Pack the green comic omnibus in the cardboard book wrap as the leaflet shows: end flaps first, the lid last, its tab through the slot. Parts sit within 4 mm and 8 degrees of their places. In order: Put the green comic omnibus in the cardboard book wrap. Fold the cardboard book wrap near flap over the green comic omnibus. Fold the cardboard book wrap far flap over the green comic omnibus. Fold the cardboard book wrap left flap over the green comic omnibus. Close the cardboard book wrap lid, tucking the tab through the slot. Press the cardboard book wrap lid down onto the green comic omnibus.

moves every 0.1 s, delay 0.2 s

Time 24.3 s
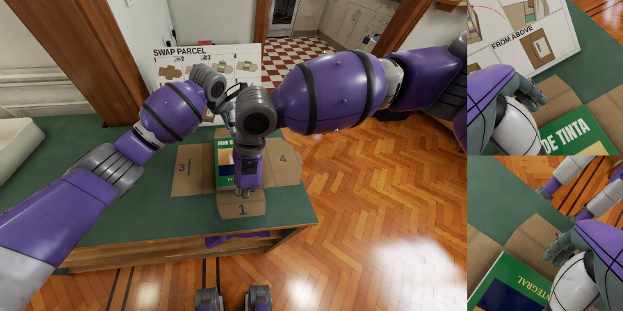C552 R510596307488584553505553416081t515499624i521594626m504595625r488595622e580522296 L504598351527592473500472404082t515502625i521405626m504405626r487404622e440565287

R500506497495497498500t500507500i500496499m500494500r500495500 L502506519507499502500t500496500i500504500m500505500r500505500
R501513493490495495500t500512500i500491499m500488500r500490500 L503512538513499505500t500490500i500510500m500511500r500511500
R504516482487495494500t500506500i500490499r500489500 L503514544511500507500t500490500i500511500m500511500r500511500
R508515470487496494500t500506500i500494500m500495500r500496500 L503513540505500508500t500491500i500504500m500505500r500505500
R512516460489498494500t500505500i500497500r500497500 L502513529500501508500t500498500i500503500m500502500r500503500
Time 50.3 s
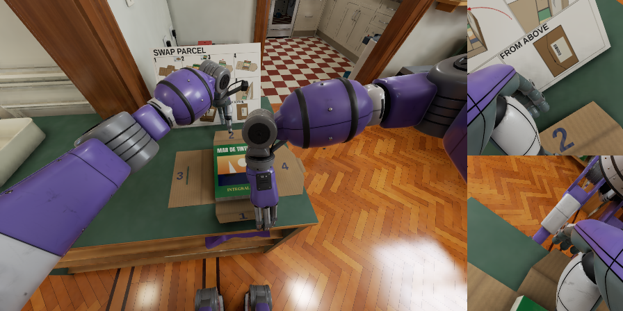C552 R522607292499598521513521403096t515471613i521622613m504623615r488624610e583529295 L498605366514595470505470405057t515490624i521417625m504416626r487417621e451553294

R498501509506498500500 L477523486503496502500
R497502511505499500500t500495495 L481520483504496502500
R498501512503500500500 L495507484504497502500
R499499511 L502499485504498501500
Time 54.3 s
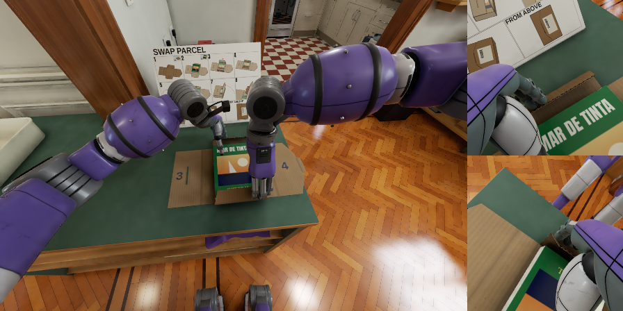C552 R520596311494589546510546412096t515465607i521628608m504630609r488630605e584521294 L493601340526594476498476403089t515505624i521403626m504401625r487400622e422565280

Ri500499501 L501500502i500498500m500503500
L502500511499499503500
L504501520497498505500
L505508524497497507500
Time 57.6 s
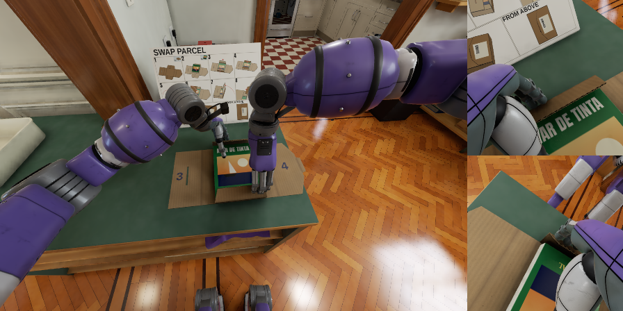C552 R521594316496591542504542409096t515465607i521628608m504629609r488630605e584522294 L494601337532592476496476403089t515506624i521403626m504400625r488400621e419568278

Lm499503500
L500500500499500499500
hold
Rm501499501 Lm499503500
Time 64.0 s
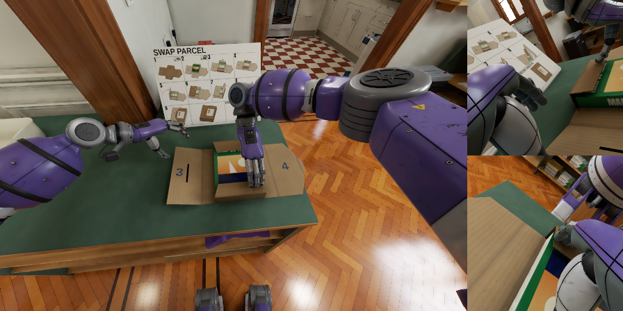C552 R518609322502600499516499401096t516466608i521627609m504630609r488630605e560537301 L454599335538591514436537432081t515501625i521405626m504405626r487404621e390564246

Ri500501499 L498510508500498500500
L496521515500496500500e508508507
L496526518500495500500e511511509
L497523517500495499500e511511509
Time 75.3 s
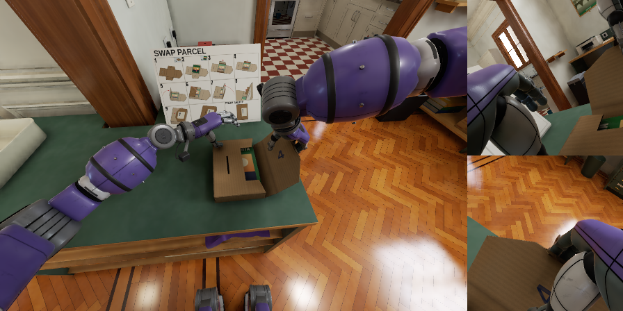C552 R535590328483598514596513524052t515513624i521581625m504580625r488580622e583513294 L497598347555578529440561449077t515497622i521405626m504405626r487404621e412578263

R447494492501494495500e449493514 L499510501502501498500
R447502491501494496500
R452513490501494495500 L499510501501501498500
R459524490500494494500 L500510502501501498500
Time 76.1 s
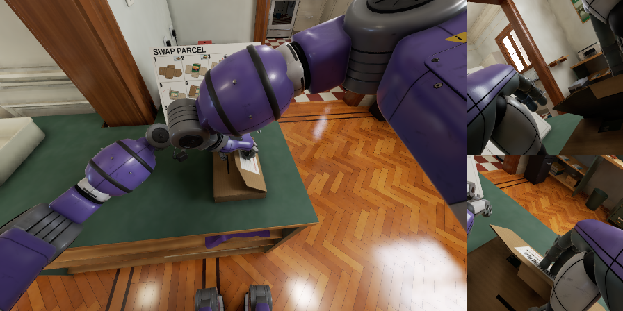C552 R503596321502598518592491538051t515513624i521578625m504580625r488580622e543517302 L497597347560575529443565450076t516496622i521405626m504405626r487404621e413580262

R502508502 L501510501
Rt500501500
Ri500501500 L501510502t490514498
Rt501502501
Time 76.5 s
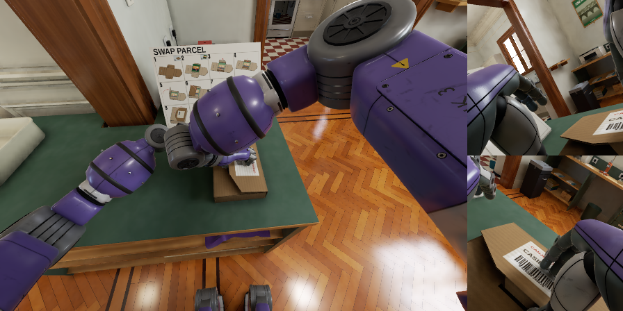C552 R503601320507598521591486538052t515513624i521579625m504580625r488580622e540520302 L496597347561574529444566450076t515496622i521405626m504405626r487404621e413580261

hold
Lt491514497
R500502501502500502500
R500503501502500504500 L501511502501501500500
R501504501502499505500 L501510502501501501500
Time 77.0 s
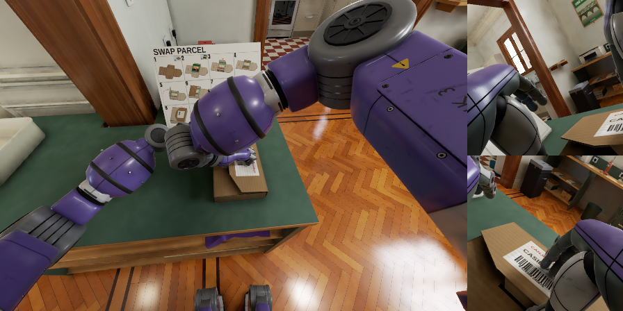C552 R503601320506597522591486538052t515513625i521580625m504580625r488580622e540520302 L496596347561574529444566450076t515496623i521405626m504405626r487404621e413580261

R501504502501499508500
R502503502500500512500t499502499 L501510502
R501502502500500510500t499501499m501500501 L501510501501500500500
Rt499499499r499501500 Lt491514497
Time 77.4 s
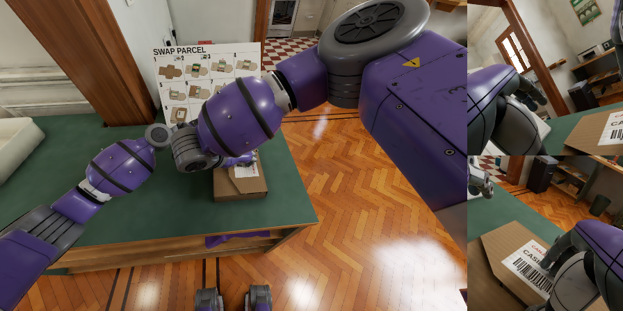C552 R503602320497597524592493539051t516514625i521580625m504580625r488580622e543520302 L497596347560575529443565450076t516496623i521405626m504405626r487404621e413580262

hold
R499503501499500501500t500499500m500501501 L501510502
hold
L499500504499502497500
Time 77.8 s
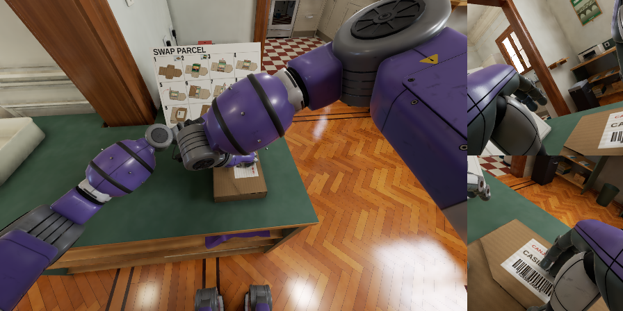C552 R504601320491597524592499539051t515514624i521580625m505580625r488580621e548520302 L497597347560575529443565450076t515496622i521405626m504405626r487404621e413580262

R500504502 L495487506496503493500
Rm499501500 L485486512489502496500
L474495517483500505500t501502501
Rr500502501 L472504518478497511500t506494504e490463524
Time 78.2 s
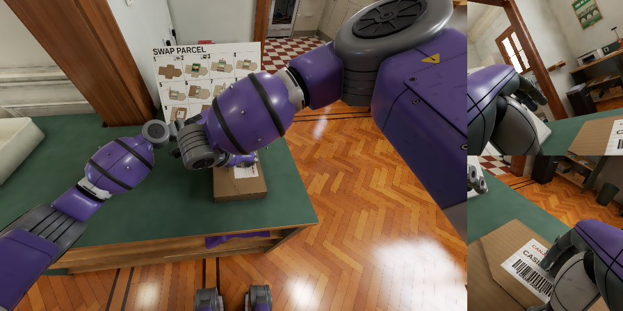C552 R504601320491597523592499538051t515514624i521580625m504579625r487580621e548520302 L494593348564574522444564447089t507509620i521405626m504405626r487404621e413578263

Rm500502501 L479505515476495513500t507492504e495463525
L487502510476494514500
Rm500502501 L494500507476494515500t503497501
Rm500503501r500502501 L500498503477493515500
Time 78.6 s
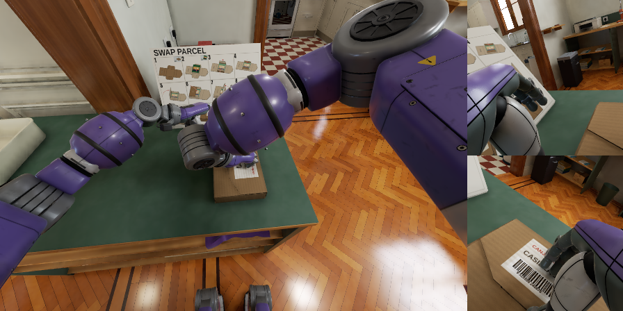C552 R504602321491597523592499538051t515514624i521580625m504579625r487580621e548520302 L485596354549587497439532427082t514502624i521405626m504405626r487404621e411565274

L504500499478492516500
L510504492478491516500
L516506486479490516500
Rr500502501 L516515483480492516500
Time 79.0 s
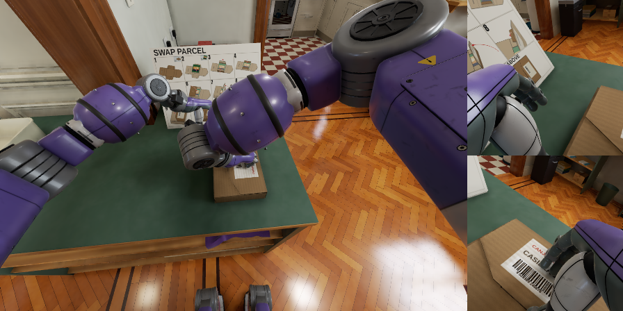C552 R504602321491597523592499538051t515514624i521580625m504580625r487580621e548520302 L485596352531591472445493417082t515502624i521405626m504405626r487404621e417555283

L513525484480495515500
Rr500503501 L508524486485498510500
Rm500503500 L504511489
L502503489
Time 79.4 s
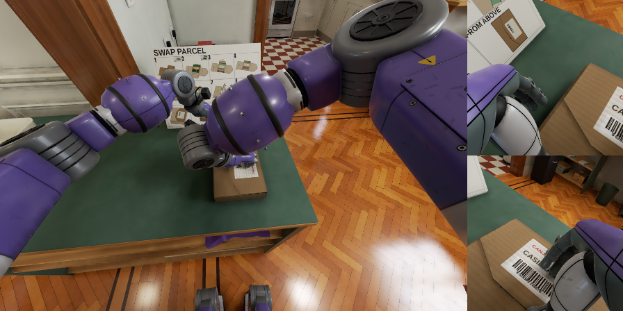C552 R503602320491597523592499538051t515514624i521580625m504580625r487580622e547520302 L490604344516585450457461419082t515502624i521405626m504405626r487404621e426553289

Rr501503501 L501501489499500500500
L501501491i500501500e495498499
L501501496
Rm499501500r500503501 Li500502500
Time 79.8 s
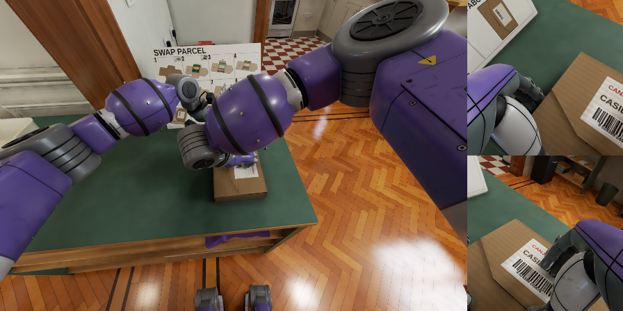C552 R504602320491597523592499538052t515514624i521580625m504582625r488580622e547520302 L490604340516585449457459419083t515502624i521403625m504405626r487404621e424553288

Rm499500500r500504501 Li500503500
Li500503500
R499495500 L499500508i501504501
R500483500 L498498518500499500500
R505475497m500499500r499500500 L499494522498494500500i500501501
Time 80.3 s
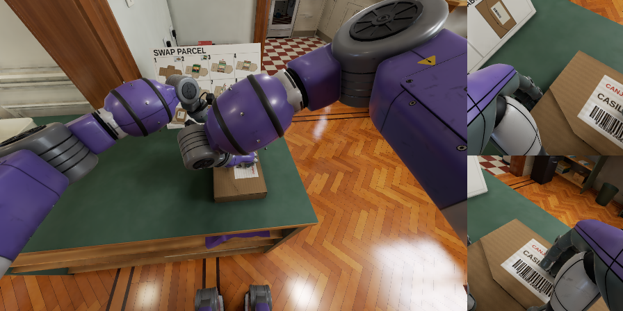C552 R503601320491597523592499538052t515514624i521580625m503582625r488582622e548520302 L490605341516584449457459419082t515502624i521405625m504405626r487404621e425553288

R511476491500500502500r500497499 L501490518495487502500i500499500
R514478488499500502500m501499500r500497499 L502488515494483503500
R515479487498500501500 L503487515494482503500
R515480487499500501500 L503488515494483502500
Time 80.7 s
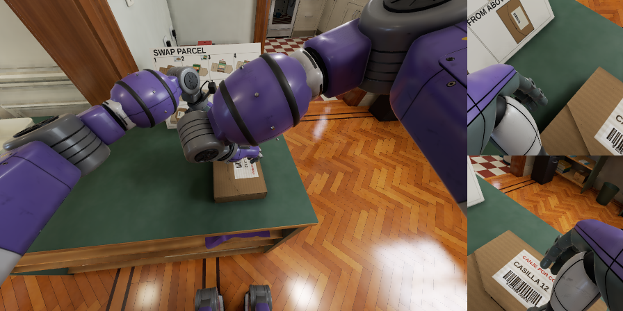C552 R506593318489597523592501538052t515514624i521580625m503581625r487582622e552515301 L491601348521582447468455417081t515502624i521406626m504405626r487404621e430551291

R515481487499500501500m500499500 L503487516494482502500
R515480487 L504487516494482502500
R515480487499500501500e515478491 L504487516494482502500
R515481487e513473489 L503489516494482502500
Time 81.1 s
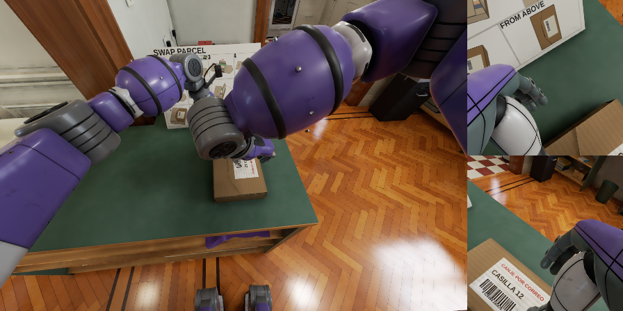C552 R513583312487597522592504539051t515514624i521580625m504580625r488581622e562507299 L493595355534577447494445417081t515502624i521406626m504405626r487404621e438545295

R515481487500499500500e513474488 L503489516494483502500
R511486490e511485492 L502491512496488502500
R505494495499500500500
L500500502
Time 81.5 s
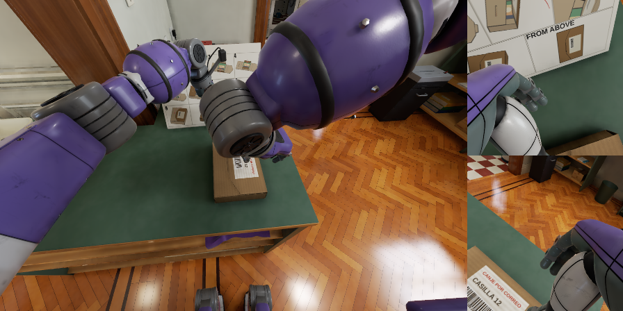C552 R519575306486597522592504540051t515514624i521580625m504580625r488581622e567497294 L494590361544574449514438423081t515502624i521406626m504405626r487404621e447540297

L500501500500500500500
hold
L500500500
hold
R500500499
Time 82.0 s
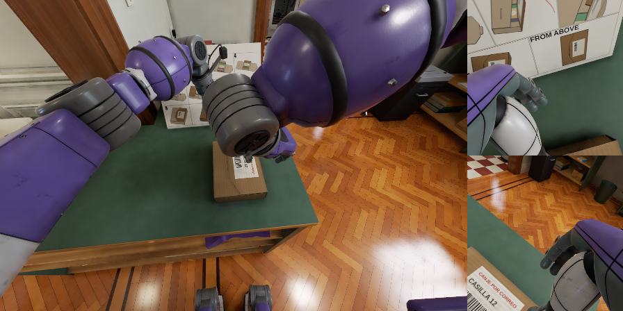C552 R519575306486597521592505539051t515514624i521580625m504580625r488581622e568497294 L494590362544574449515438423081t515502624i521406626m504405626r487404621e448539297

hold
hold
hold
R493513510497506497500
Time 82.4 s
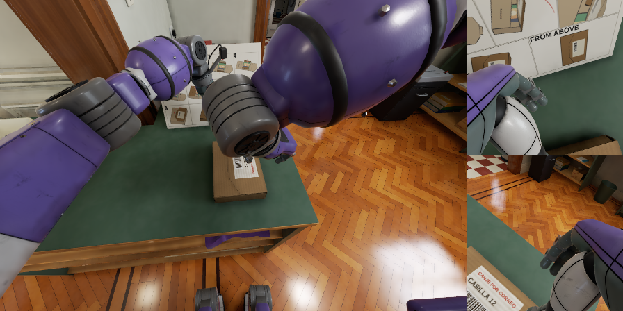C552 R519575306486597521592505539051t515514624i521580625m504580625r488581622e568497294 L494590362544574449515438423081t515502624i521406626m504405626r487404621e448539297

R486526521494512495500
R482534527492515493500
R483535527492514493500
R485540524492513494500
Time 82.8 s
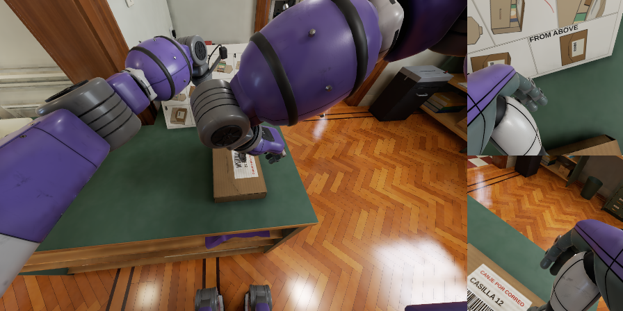C552 R515584313495599515597501526051t515514624i521580625m504580625r488581622e558505298 L494590362544574450515438423081t515502624i521406626m504405626r487404621e448539297

R487543521493512495500
R492538513496508496500
R498529505
R503515501
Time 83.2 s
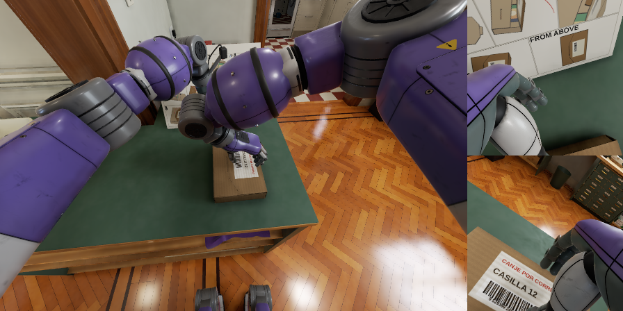C552 R510599320504600505599496510051t515514624i521580625m504580625r488581622e548516301 L494590362544574450515438423081t515502624i521406626m504405626r487404621e448539297

R506508500
R503507500
R498507500
R494507499t501503501
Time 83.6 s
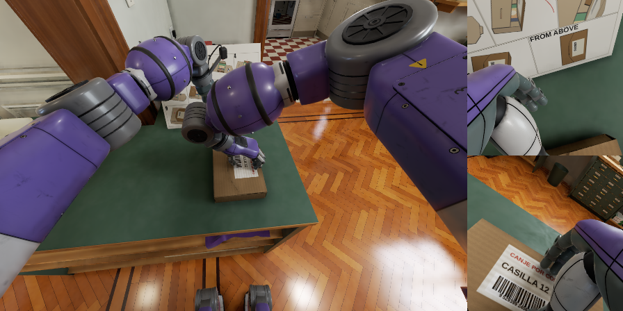C552 R511603321503600505599496509054t515511624i521580625m504580625r488581622e546521302 L494590362544574450515438423081t515502624i521406626m504405626r487404621e448539297

R494507498t501502501
R499507499
R504507500t501496501
R508507501
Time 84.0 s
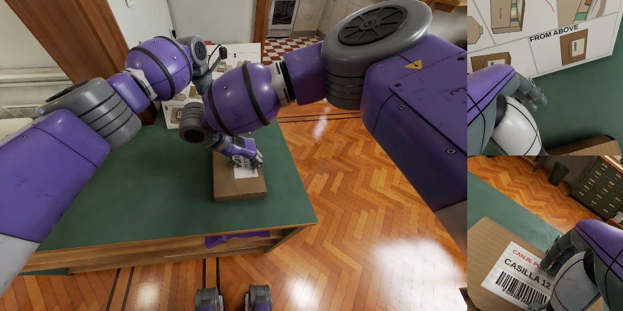C552 R509603321503600505599496510047t515518624i521580625m504580625r488581622e544521302 L494590362544574450515438423081t515502624i521406626m504405626r487404621e448539297

R508507500t501496501
R503507500
R498507500t501500501
R494507499t502501501
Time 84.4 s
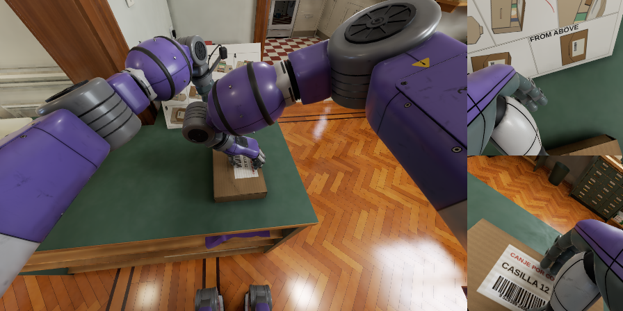C552 R511603321503600505599497510054t515511624i521580625m504580625r488581622e546521302 L494590362544574450515438423081t515502624i521406626m504405626r487404621e448539297

R494507499t502500501
R498507499
R503508500t502495501
R504508500t502494500
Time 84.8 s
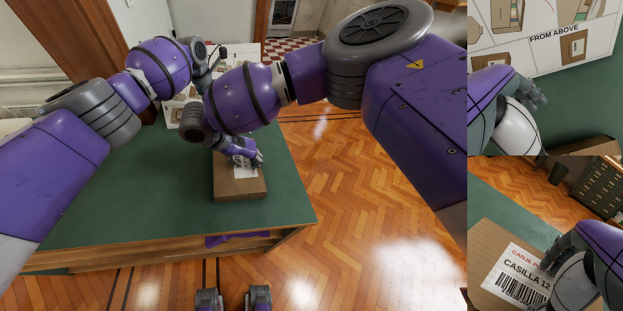C552 R509603321503600505599496510047t515518625i521580625m504580625r488581622e545521302 L494590362544574450515438423081t515502624i521406626m504405626r487404621e448539297

Rt502494500
hold
hold
R502504500498500505500e510497500
R504502500498500512500t502496501
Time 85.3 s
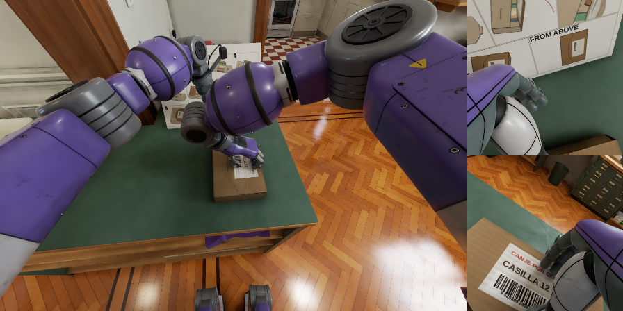C552 R510603321503600505599497510051t515514624i521580625m504580625r488581622e546521302 L494590362544574450515438423081t515502624i521406626m504405626r487404621e448539297

R506501501499501510500t500497500
R507502501t499501500m500501501
R502502500t499503499m500503501
R496502499i500504501
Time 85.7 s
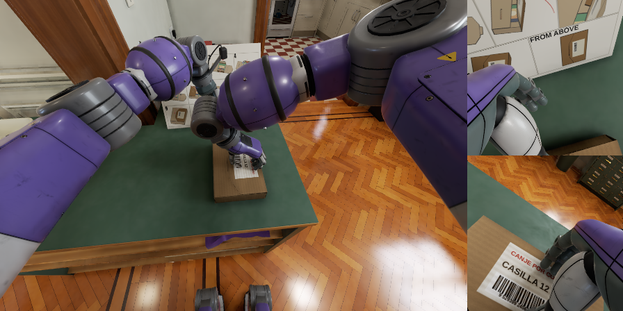C552 R511602321492600504599508509052t517511625i521578625m504578624r488581622e553519302 L494590362544574450515438423081t515502624i521406626m504405626r487404621e448539297

R492502499t499502500i500505501m500505502
R491503499
R497503499m500502501
R503504500i500499500m500499501
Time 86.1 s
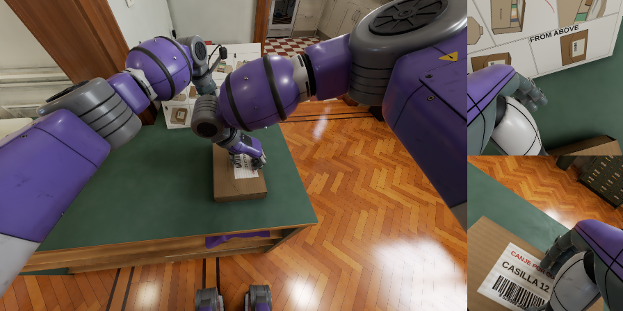C552 R510602321492600504599507509053t515514624i521581626m504582625r488581622e551520302 L494590362544574450515438423081t515502624i521406626m504405626r487404621e448539297

R508504500m500498501
R509503500m500499501
R507503500
Ri500503500
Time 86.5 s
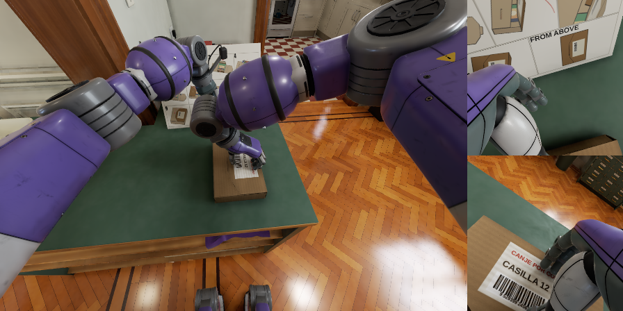C552 R511602321492600504599507509051t515514625i521579626m504579625r488581622e552519302 L494590362544574450515438423081t515502624i521406626m504405626r487404621e448539297

Rm500505502
Ri500505500
R501503500m500506502
R497503500i500504500m500507502
